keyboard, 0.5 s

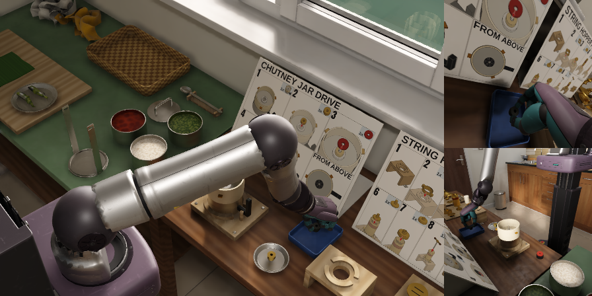R 246 1263 974, 0 100 0, 95 0 31, 8, tips 15 31 124, 16 63 125, 6 44 65, -10 42 58, -21 41 52. Base. Camera 1313, 0 71 71, 100 0 0

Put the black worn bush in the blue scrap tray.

> f15 x8
